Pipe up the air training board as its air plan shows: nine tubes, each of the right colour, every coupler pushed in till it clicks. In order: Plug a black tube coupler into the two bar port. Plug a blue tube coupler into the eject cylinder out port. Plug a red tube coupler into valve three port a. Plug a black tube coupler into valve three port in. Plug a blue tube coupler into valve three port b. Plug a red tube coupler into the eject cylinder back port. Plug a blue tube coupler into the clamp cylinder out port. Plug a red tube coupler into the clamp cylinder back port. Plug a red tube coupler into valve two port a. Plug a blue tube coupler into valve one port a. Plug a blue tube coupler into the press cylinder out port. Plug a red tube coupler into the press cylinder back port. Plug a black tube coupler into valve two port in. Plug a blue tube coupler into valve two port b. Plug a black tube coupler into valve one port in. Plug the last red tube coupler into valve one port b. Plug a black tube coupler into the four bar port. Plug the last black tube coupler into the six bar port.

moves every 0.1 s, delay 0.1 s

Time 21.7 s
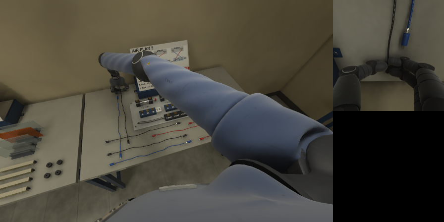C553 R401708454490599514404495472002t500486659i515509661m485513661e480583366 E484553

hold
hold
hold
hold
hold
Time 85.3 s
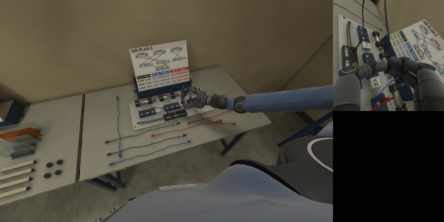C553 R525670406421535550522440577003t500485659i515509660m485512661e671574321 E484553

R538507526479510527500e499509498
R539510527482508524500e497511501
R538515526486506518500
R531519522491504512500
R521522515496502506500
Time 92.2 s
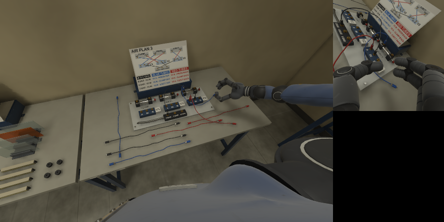C553 R585669421432551553533457584024t500476658i515523660m485522660e684555298 E484553

R509502522502484464500
R507506521500483464500e484512539
R506511519497482465500
R506515520496478462500
R503520517493477465500
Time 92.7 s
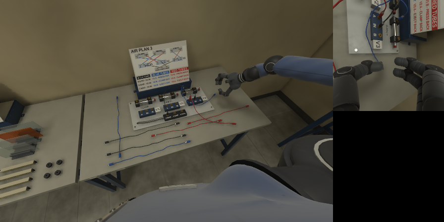C553 R591673432462584540476450583024t500476658i515523660m485522660e678559312 E484553

R502526513491478469500
R500530511490480473500
R500535509490482476500e453514557
R500536506493488483500
R499533503497495491500
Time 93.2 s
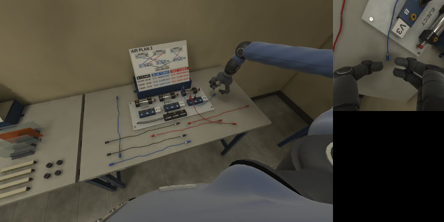C553 R595689439499598518426487566024t500476658i515523660m485522660e658567341 E484553

R500528499
R499520499500500499500
R499511499
hold
R498500499
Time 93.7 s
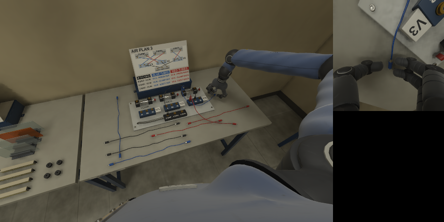C553 R595703440506599515422495562024t500476658i515523660m485522660e651573348 E484553

hold
hold
hold
R500498498
hold
hold
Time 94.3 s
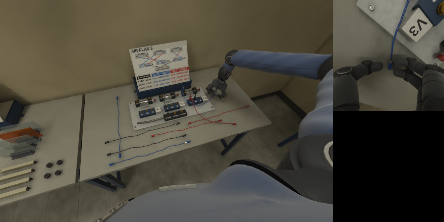C553 R595703440506599515422495563024t500476658i515523660m485522660e651573348 E484553

hold
R500499500
R500501501
R499502501
R498502502500501500500
R499502503
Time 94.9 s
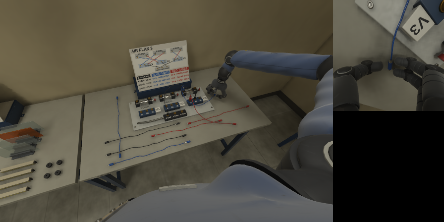C553 R595704441506599515422495563024t500476658i515523660m485522660e651574348 E484553

R499502503501501500500
R499501503501501500500
R499501503500501500500
R499502502500501500500
R499503501
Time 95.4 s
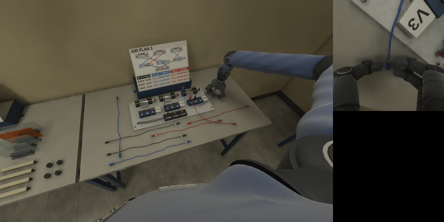C553 R595706443506599515424495564024t500476658i515523660m485522660e649575350 E484553

R499503500
R499503499
R499503498
R500503498
R500503499
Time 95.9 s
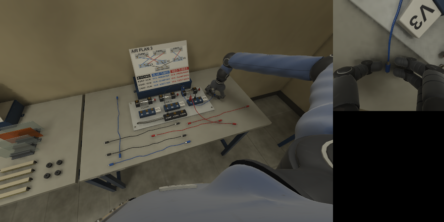C553 R595709443506599515424495564024t500476658i515523660m485522660e648576350 E484553

R499504499
hold
R500498498
Ri500501502
R500498499
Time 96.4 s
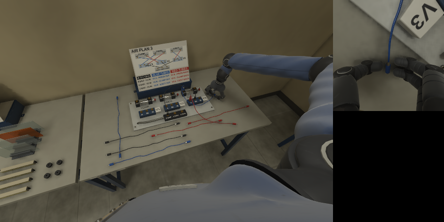C553 R595710443506599515424495564024t500476658i515522659m485522660e648577350 E484553

hold
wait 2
Rt500505500i500496501m500495500
Ri500495500
Ri500495500m500495500
Rt500503500i500495500m500495500
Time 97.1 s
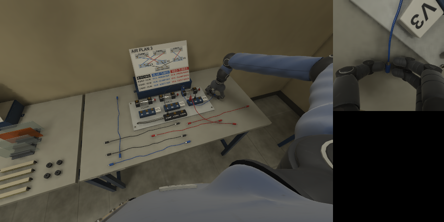C553 R595710443506599515424495564016t500480658i515519660m485518660e648577350 E484553

Rt500503500i500495500m500495500
Rt500503500m500495500
Rt500504500i500496501m500495500
Rt500499500i500496501m500500499
R499500498t500500499i500500501m500499499
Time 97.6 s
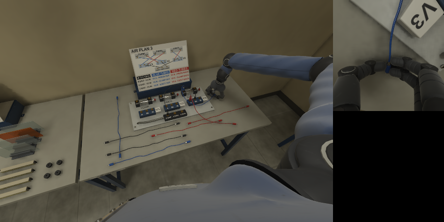C553 R595710443506599515424495564007t500484659i515513660m485513661e648577350 E484553

Rt500506496i500497498m500495497
Rt500511494i500493496m500491496
Rt500514492i500490495m500488494
hold
R500500499
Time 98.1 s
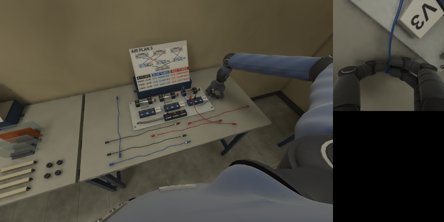C553 R595710443506599515424495564004t500485658i515511659m485512660e648577350 E484553

hold
hold
R500501499
hold
hold
hold
R500500499
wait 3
R499487498
R499475498501501500500
R497462497503505503500
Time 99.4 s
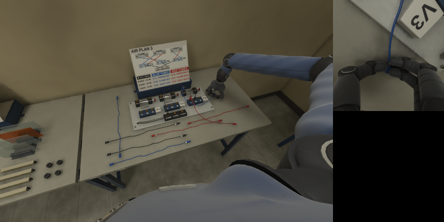C553 R595708443506599515424495564004t500485658i515511659m485512660e648576350 E484553

R495454496506510508500t500512494m500489495
R495453495510516516500t500510494i500492496m500490495
R494459493512522523500t500512493i500491495m500489494
R493465493512524527500t500513492i500489494m500488493
R491470493511524530500
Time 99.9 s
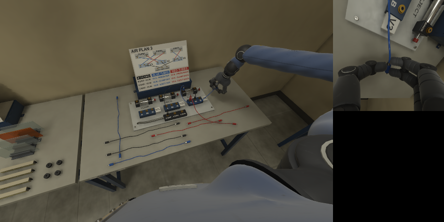C553 R592687442491595529445471578004t500485658i515512660m485512660e664569334 E484553

R488474492509522532500
R486477492508521533500
R484481491506519534500
R481485489504517536500
R478489488503516538500
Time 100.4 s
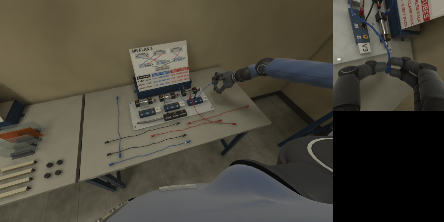C553 R585673439459575553507445583004t500485658i515511659m485512660e678563312 E484553

R477494487502514538500
R474500486500511538500
R472506486499509537500e492524511
R471515486499506534500e487533518
R472522487499504530500
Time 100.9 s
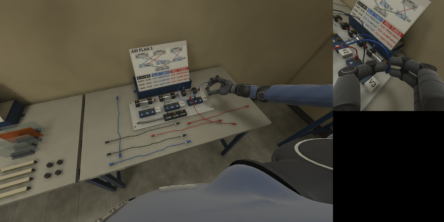C553 R571671433435539566559470575004t500485658i515511659m485512660e679567309 E484553

R480529490499502520500
R489531494500501510500
R495525497t500512493i500491495m500489494
R497518497t500509495i500493496m500491495
R499509498
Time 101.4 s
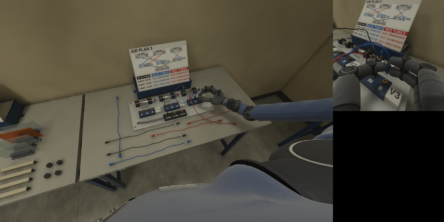C553 R562684429429519568568492573004t500485658i515511659m485512660e672584316 E484553

hold
hold
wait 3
R499499499
R499501499
R499503499501500500500
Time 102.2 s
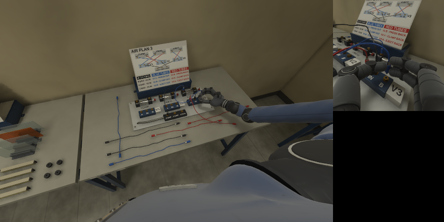C553 R562687429429519568568491573004t500485658i515511659m485512660e671586316 E484553

R498504500501500499500
R498504500
R498503499
R499503499501500499500
R499503499
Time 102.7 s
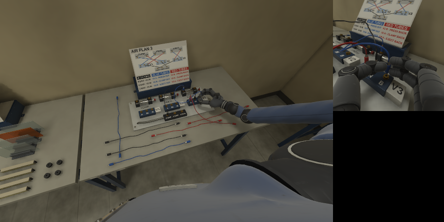C553 R561690430429519568568490573004t500485658i515511659m485512660e670589317 E484553

R499504499500500500500
R499504499
R500503499
R500504499t500510494m500490495
R500505499t500512493i500491495m500489494
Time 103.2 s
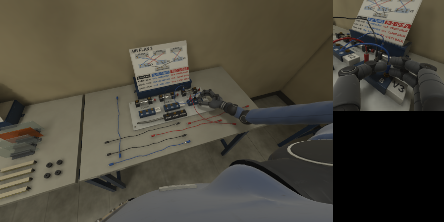C553 R561693430429519568568489573004t500485658i515511659m485512660e669591318 E484553

R500506499t500513493i500490495m500488494
R500507499t500514492m500487493
R500508499
R500508498
R499499499500500500500
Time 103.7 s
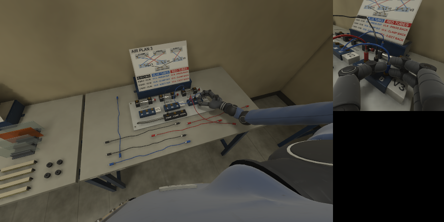C553 R561694430429518568568489573004t500485658i515511659m485512660e668592319 E484553

hold
hold
R500499498
hold
hold
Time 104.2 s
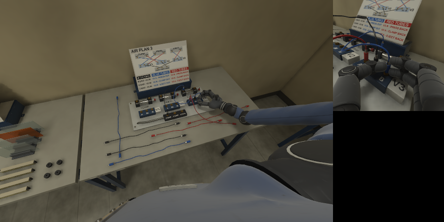C553 R561694430429518568568490573004t500485659i515511660m485512661e668592318 E484553

Ri500489494
Rt500511493i500493495m500490494
Rt500502497i500501498m500500497
Rt500493500i500510500m500509499
Rt500491501i500511501m500511500
Rt500490501i500510501m500510501
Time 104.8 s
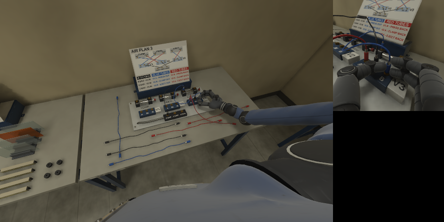C553 R561694430429518568568490573012t500482658i515516659m485516659e668592318 E484553

Rt500495501i500505501m500505501
Rt500499500i500501500
hold
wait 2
R505497493
R513495485
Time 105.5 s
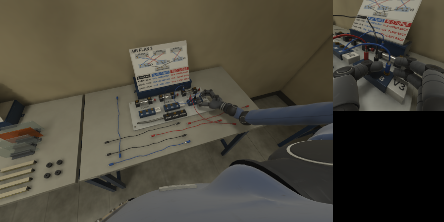C553 R561694430429518568568490573024t500476659i515523660m485523660e668592318 E484553

R522492477
R528487471
R534484465
R538481461500499500500
R533469466499499498500
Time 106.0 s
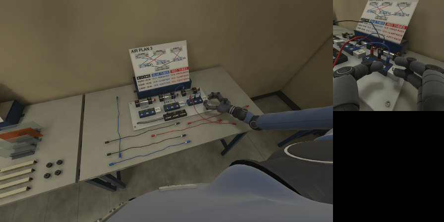C553 R574690417430519568568489573024t500476659i515523660m485523660e676582309 E484553

R523453476498500496500
R518454479496500490500
R519467477492499483500
R520476474490499478500
R521485473488498475500e508448465
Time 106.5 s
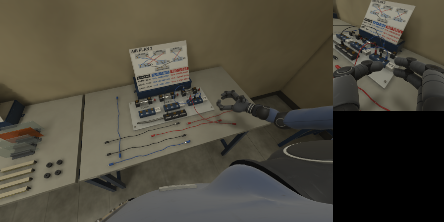C553 R589672403434534567566484573024t500476659i515523660m485523660e686552293 E484553

R521491474485498473500
R520496475484497472500
R519500477483496472500
R518503479483496474500
R516506481483495475500
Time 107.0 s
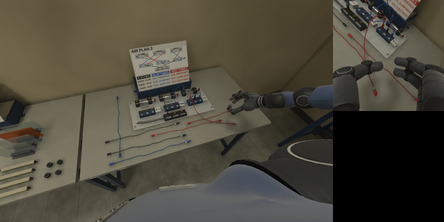C553 R601669389459576550552474581024t500476659i515523660m485523660e688531280 E484553

R514510483483495476500
R513515485483495476500
R512521486482495477500
R510526487482495478500
R508531490484496480500
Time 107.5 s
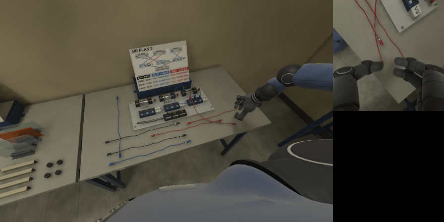C553 R611678379493597522534482592024t500476659i515523660m485523660e686544292 E484553

R506538491485496483500
R503539493489498488500
R501535495495499493500
R500527497
R499519498
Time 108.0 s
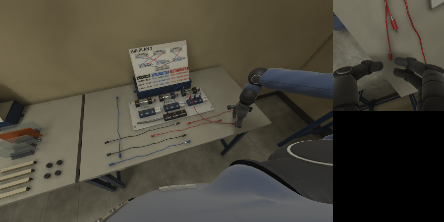C553 R615697373516599501525495597024t500476659i515523660m485523660e678569309 E484553

R499510499
R499503499
hold
hold
hold
R499499499
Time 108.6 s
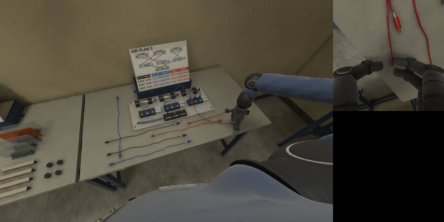C553 R615703373517599501525495597024t500476659i515523660m485523660e677572311 E484553

R499500500
R499502500500499500500
R499503501500497500500
R499503502500496500500
R499502503500496500500
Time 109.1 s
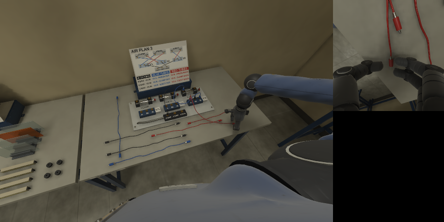C553 R615704374517599501522495597024t500476659i515523660m485523660e677573311 E484553

R499502503500496500500
R499503502500496500500
R499503502500497500500
R499503501501498500500
R499503500
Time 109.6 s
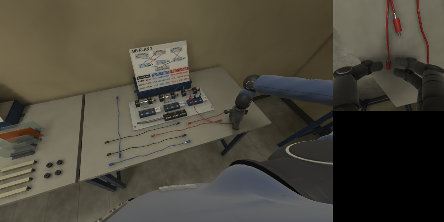C553 R615707376516599502516495599024t500476659i515523660m485523660e676575312 E484553

R499504499
R499504499
R499504498
R499504498
R499504499
